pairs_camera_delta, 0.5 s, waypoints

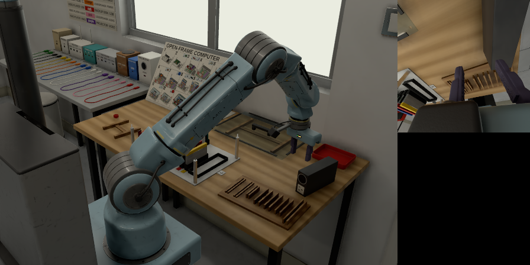R 310 58 1242, 0 89 46, 61 37 -70, 48. Base. Camera 742, 0 -89 -46

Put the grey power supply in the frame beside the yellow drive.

position x=+60 y=+11 z=-14 rotation rx=-0.1 ry=+1.0 rz=+0.7
